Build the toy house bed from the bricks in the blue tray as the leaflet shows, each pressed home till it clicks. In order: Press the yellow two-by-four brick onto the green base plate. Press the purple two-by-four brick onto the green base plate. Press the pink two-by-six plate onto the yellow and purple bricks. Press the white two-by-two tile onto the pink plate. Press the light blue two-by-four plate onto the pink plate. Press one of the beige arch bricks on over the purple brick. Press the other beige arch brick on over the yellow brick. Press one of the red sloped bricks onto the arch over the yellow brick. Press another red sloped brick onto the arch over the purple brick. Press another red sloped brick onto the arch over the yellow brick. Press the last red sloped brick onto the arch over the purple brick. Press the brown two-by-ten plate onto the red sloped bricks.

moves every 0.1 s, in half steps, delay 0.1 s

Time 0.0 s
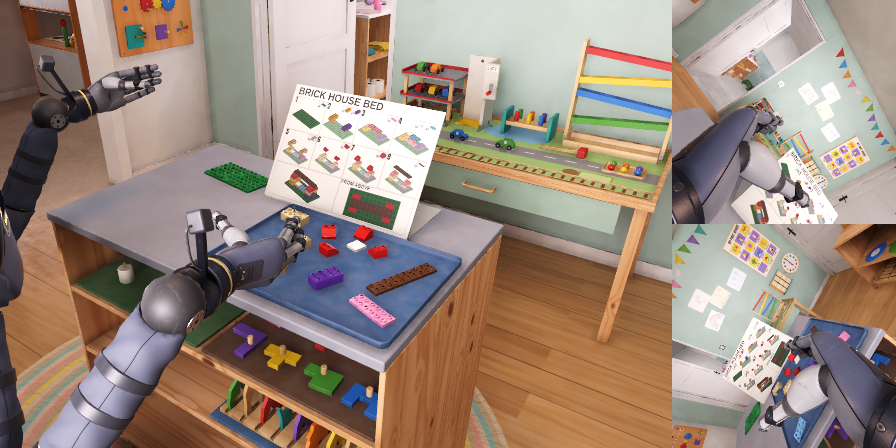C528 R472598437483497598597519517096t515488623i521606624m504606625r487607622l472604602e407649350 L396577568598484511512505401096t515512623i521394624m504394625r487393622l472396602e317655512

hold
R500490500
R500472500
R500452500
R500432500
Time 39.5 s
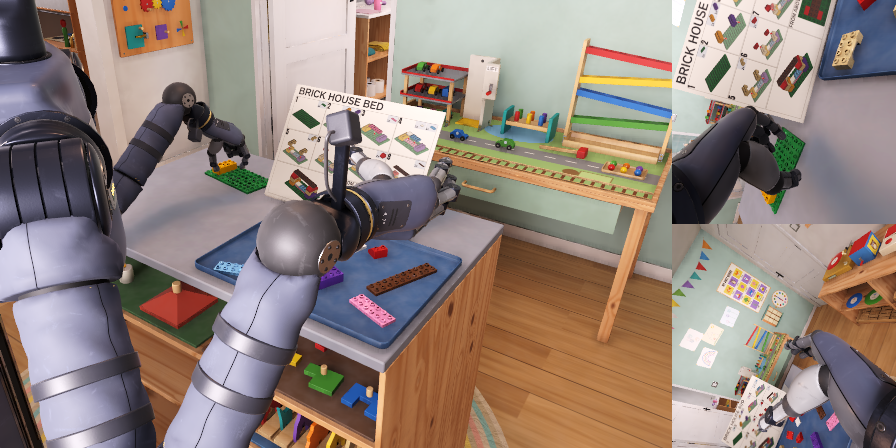C528 R519561406500497600598519501096t515488623i521606624m504606625r487607622l472604602e457622327 L439634573491594534403500476033t515486624i515420625m506456574r490460566l479461559e378635505

L568506390516542500500e488514458
L566508391516544500500e488512461
L566510393517544499500e488508464
L566512393518544497500e490508465
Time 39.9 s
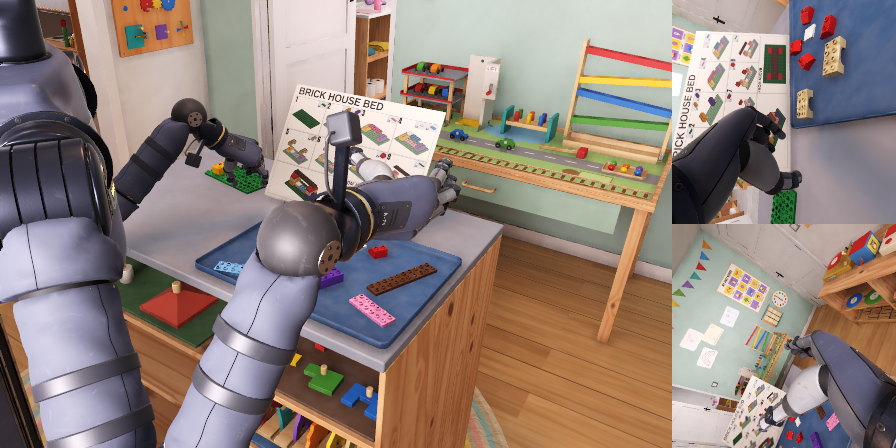C528 R519561406500497600598519501096t515488623i521606624m504606625r487607622l472604602e457622327 L452635552501589546400500504034t515487625i515420625m506456574r490460566l479461559e376637498

L566512393517544496500e493506471
L566512393515544494500e495504475
L565514395515544492500e497504479
L565516395515542492500e500504482
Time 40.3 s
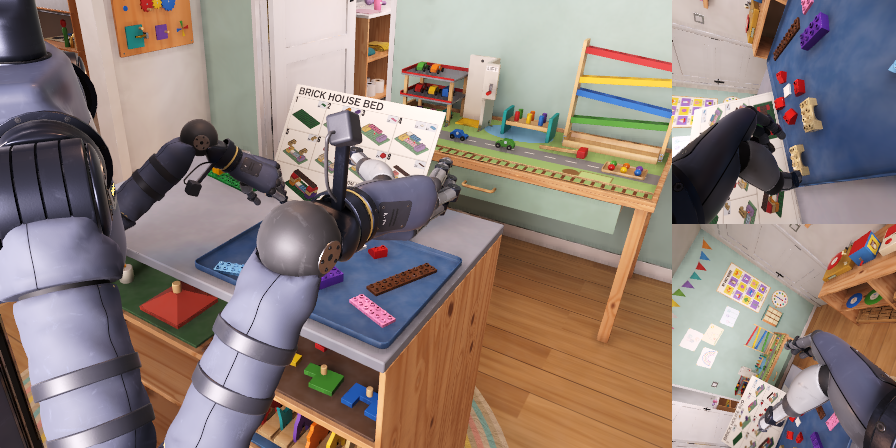C528 R519561406500497600598519501096t515488623i521606624m504606625r487607622l472604602e457622327 L467637529520582554407499536033t515487625i515420625m506456574r490460566l479461559e375639492

L565516395513542490500e505504488
L563514396513544487500e508502496
L564516399513544487500e509498526
L560516407510540488500e515496536
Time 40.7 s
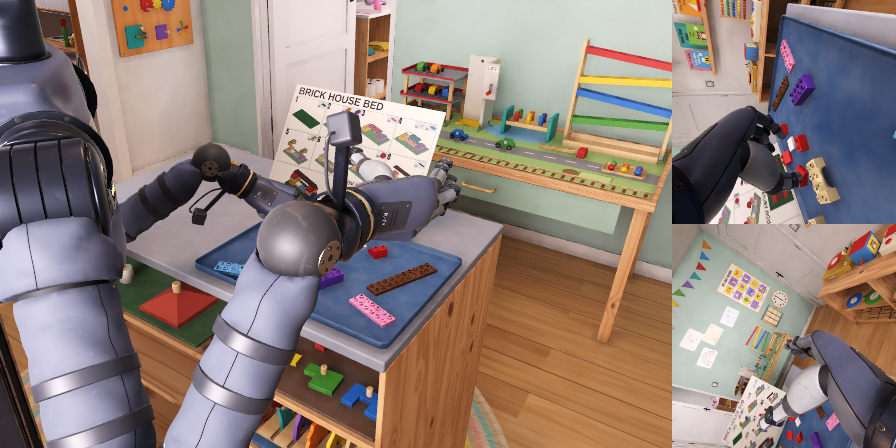C528 R519561406500497600598519501096t515488623i521606624m504606625r487607622l472604602e457622327 L482640506543573552423500564033t515487625i515420625m506456574r490460566l479461559e376640489

L552516419507536488500
L539514438506528490500
L525508461504518493500
L513504482
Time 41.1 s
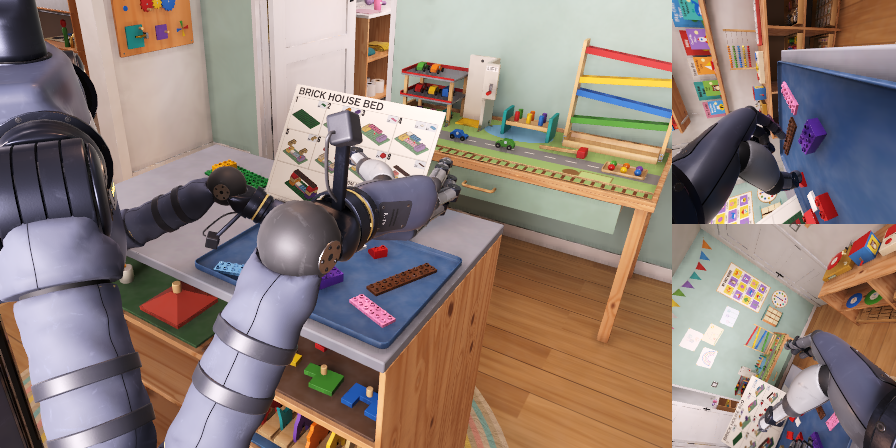C528 R519561406500497600598519501096t515488623i521606624m504606625r487607622l472604602e457622327 L494643487562565544442500582033t515487625i515420625m506456574r490460566l479461559e380639494

L504502495500504500500
L502500501500502500500
L500500503
L499504502t500495500i500504500
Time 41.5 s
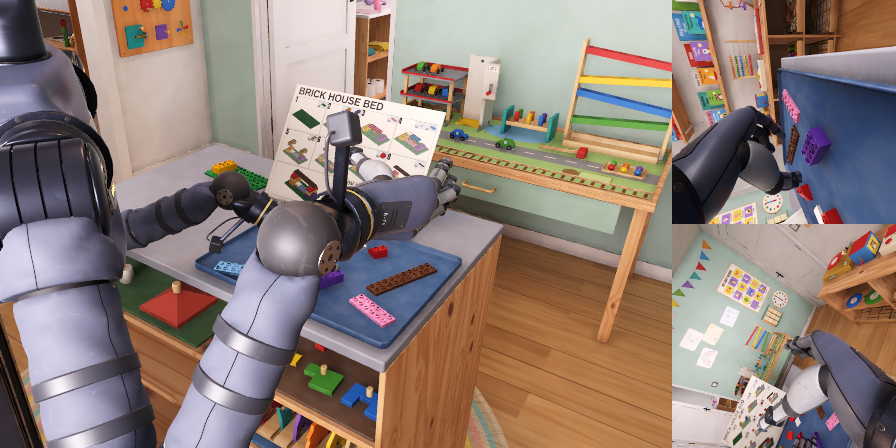C528 R519561406500497600598519501096t515488623i521606624m504606625r487607622l472604602e457622327 L496643485564564542446500584033t515487625i515420625m506456574r490460566l479461559e381639495

L499522502t500487500i500512500
L499540502t500487500i500512500
L499546502t500488500i501513500
L499542502t500489500i501511500e485502490
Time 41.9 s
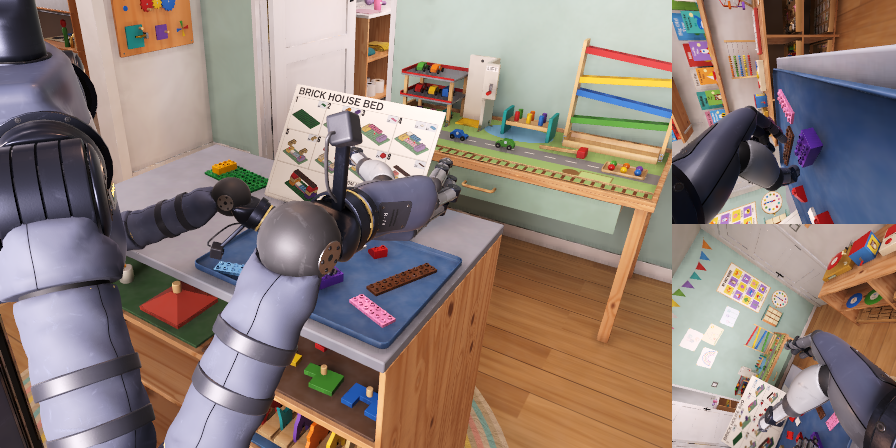C528 R519561406500497600598519501096t515488623i521606624m504606625r487607622l472604602e457622327 L496648485564564542446500584019t515477625i515429626m506456574r490460566l479461559e379639495

L500526500t500495499i501507499e491502489
L499518502499498502500t503494498i501508498m500500498r500500498l500500499e495500496
Lt507493498i502510497m500500497r500500497l500500498e498500499
Lt507491498i501511497m500500497l501500497
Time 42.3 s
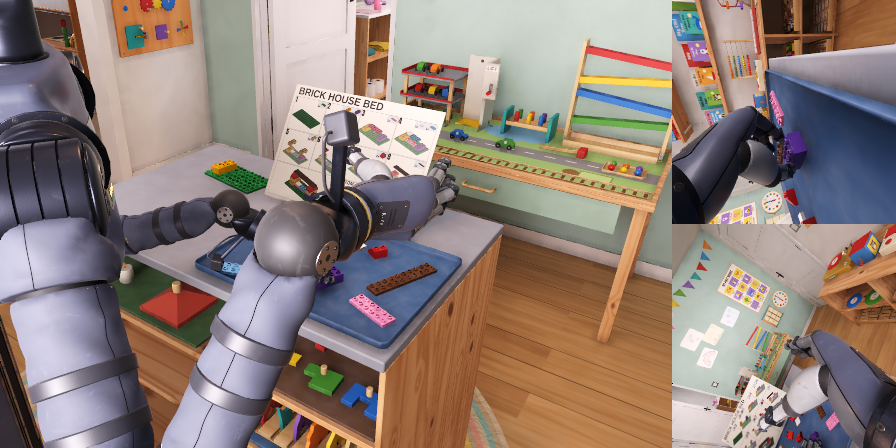C528 R519560406500497600598519501096t515488623i521606624m504606625r487607622l472604602e457622327 L496652485565563542445501584013t511473624i515433626m506456574r490460566l478461559e377639493

Lt508490498i502511497m500500497r500500497
L500508503t508489497i502512496m500500497r500499498l501499498
L500496503t508488497i502514496r500499498
L500482503t508487497i502515496m500500498r500499498l500499498
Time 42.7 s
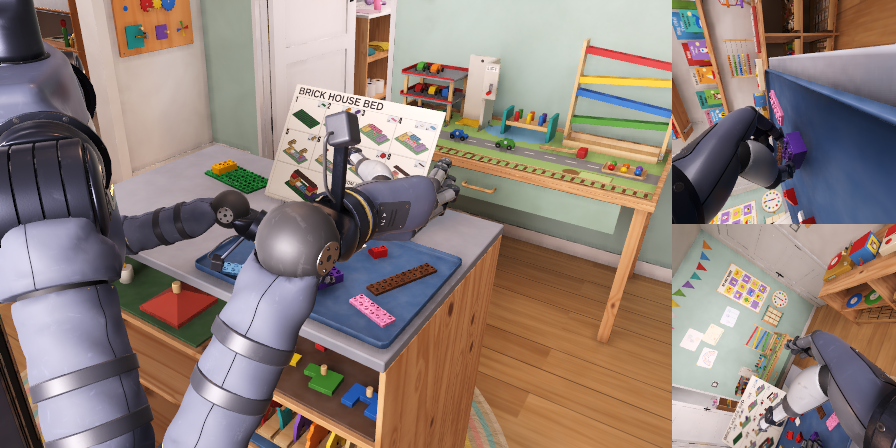C528 R519561406500497600598519501096t515488623i521606624m504606625r487607622l472604602e457622327 L496652485565564542445501584013t511472624i515433626m507456570r490460562l479461556e377639493

L500472500
L500468500t500486496i502514496m500500498r500499498
L500478500t500489497i502511497r500499498l500500499
L500492500i501504499m500500497r500499498l500499498
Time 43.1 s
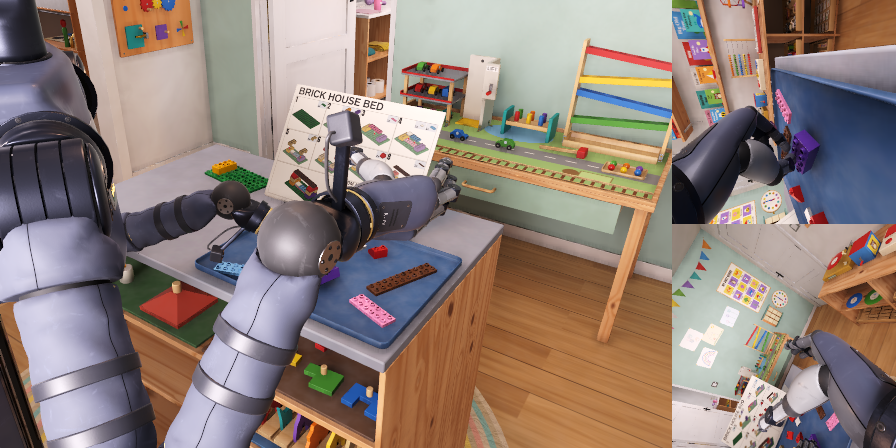C528 R519561406500497600598519501096t515488623i521606624m504606625r487607622l472604602e457622327 L496647485564564542445500584000t518461621i517446622m507456567r490459560l479460554e379639494

Lt500493498i501506498r500499498
Lt498508503i498492503m499500508r500502507l500502506
Lt499499500i500501500m499500508r500502506l501502506
Lt499506502i499493502m500500508r500501507l500502506
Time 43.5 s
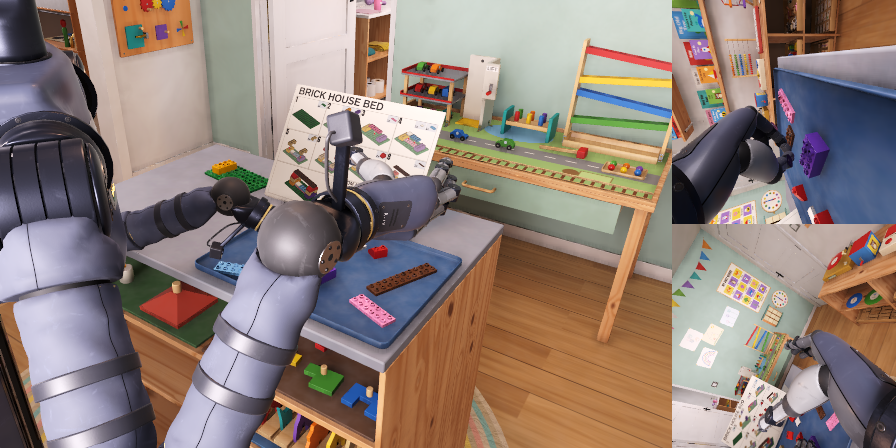C528 R519561406500497600598519501096t515488623i521606624m504606625r487607622l472604602e457622327 L496646485564564542445501584000t516460621i517447623m507457566r490458559l478459554e380639494

Lt500497500i500502500m500500502r500500502l500500501
L495496503500492500500t500502501i499497501
L489490507500484500500t500512502i499488502l501500500
L488486508502480501500t500523502i499477502m500500501r500500501e495504472
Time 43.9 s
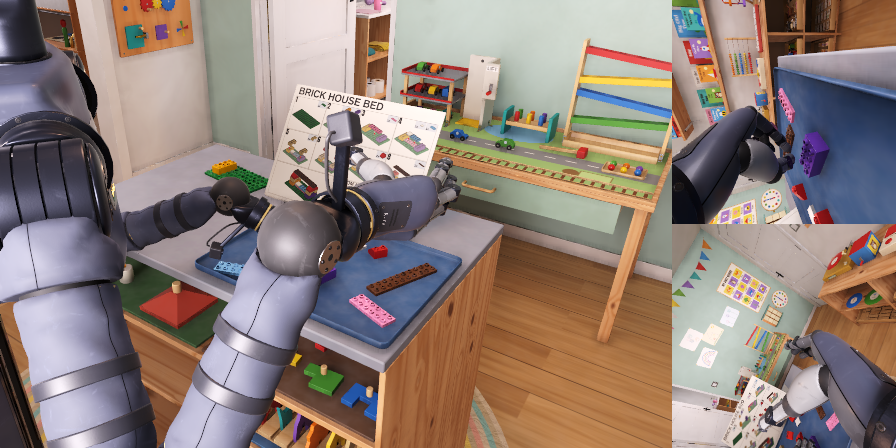C528 R519561406500497600598519501096t515488623i521606624m504606625r487607622l472604602e457622327 L496646486563564543443501582000t515462623i516444624m506457574r490460565l478461559e379639493

L488486508502480501500t499522501i499479501l500500501e496502486
L491490505500486500500t500514500e497502495
hold
Lt500502500
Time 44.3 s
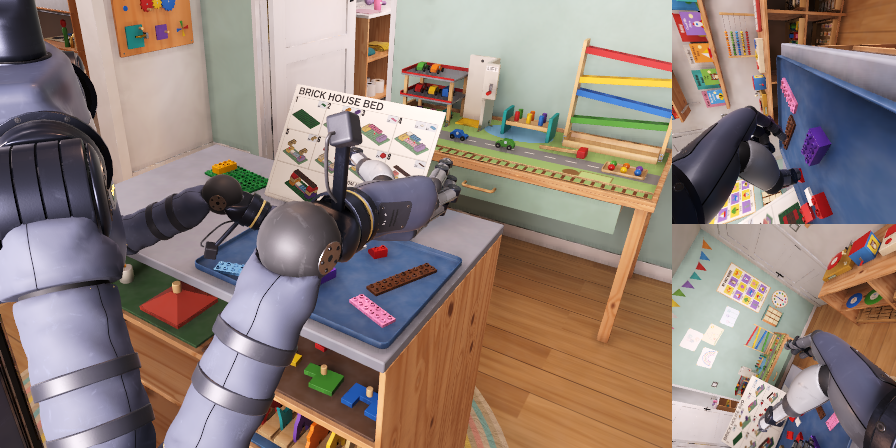C528 R519561406500497600598519501096t515488623i521606624m504606625r487607622l472604602e457622327 L493643487557565551433500574030t515485625i515421626m506457574r490460566l479461559e378640489

hold
L500502500t500495500i500503500
L501518498t500487500i500511500
L503538500i500512500
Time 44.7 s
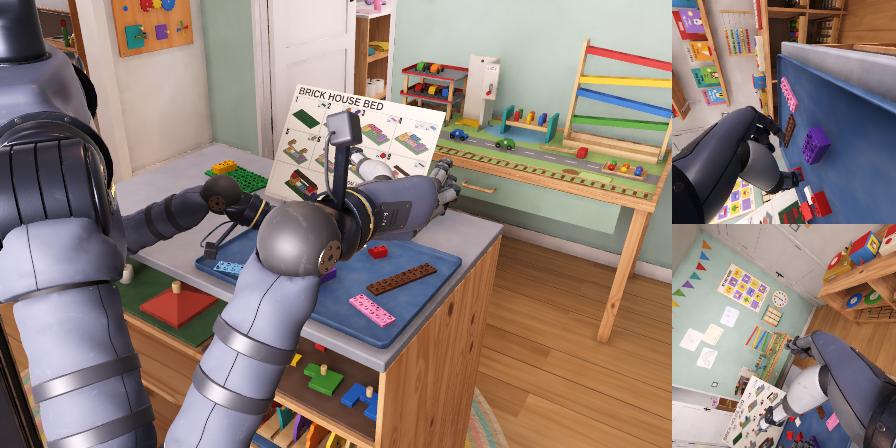C528 R519561406500497600598519501096t515488623i521606624m504606625r487607622l472604602e457622327 L493645487556564552432500574027t515482625i515424626m506457574r490460566l478461560e378640489

L502548501t500488500i500513500
L500546500501502498500t500489500i500510500
L498530499t500496500
Lt503497499i501506498
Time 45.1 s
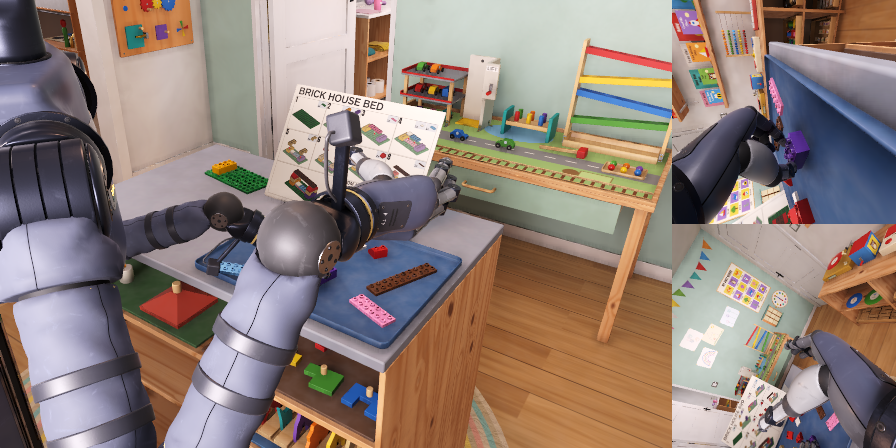C528 R519560406500497600598519501096t515488623i521606624m504606625r487607622l472604602e457622327 L493652487558563552433500574013t511473625i514433627m506457574r490460566l478461560e375640489

Lt507492497i502513496m500500498r500500498l500500498
Lt509490498i502513496m500500497r500500497
Lt509488498i502513497l501500497
Lt509487497i502514496m500500497r500500497
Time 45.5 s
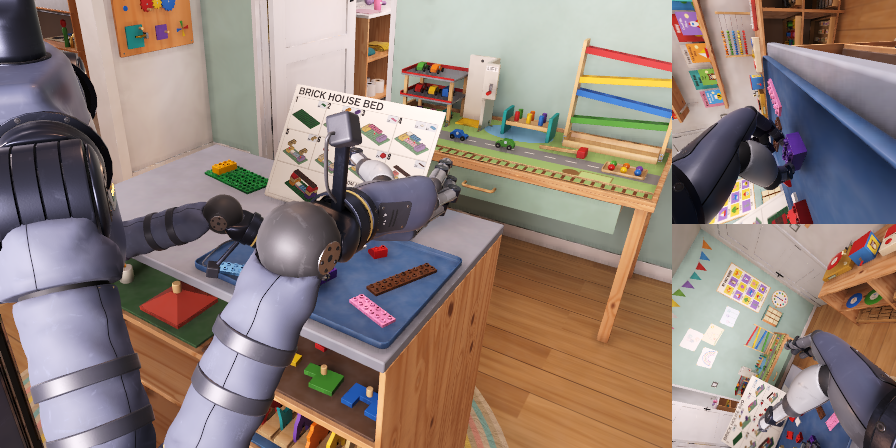C528 R519561406500497600598519501096t515488623i521606624m504606625r487607622l472604602e457622327 L493653487558563552433500574013t510473624i515434626m506457572r490460564l478461558e375639488

L500500503t510486497i502515496m500500497l501499498
L500484503t510485497i502516495m500500497r500500497l500499498
L502474501t509485496i503517495m500500497r500499498
L500468500t501484496i503516495l500499498
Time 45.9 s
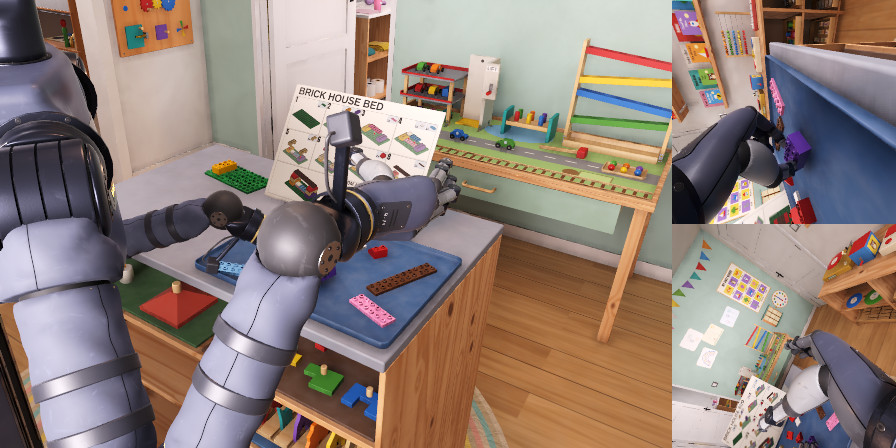C528 R519561406500497600598519501096t515488623i521606624m504606625r487607622l472604602e457622327 L493649488557564552433500574006t517469624i516440625m506456568r491459561l479460555e376640489

L498476499t500486496i502514496m500499498r499499498
L500490500
Lt500493498i501507498
Lt498507503i498492503m500501508r500501507l500502506
